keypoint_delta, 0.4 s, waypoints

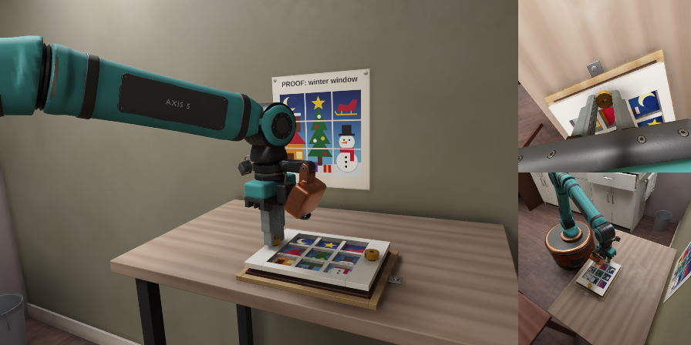R 14 276 703, 0 100 0, 63 0 78, 23. Camera 326, -1 20 98, 100 6 0

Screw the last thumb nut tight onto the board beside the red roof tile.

R500501500494499533504499468
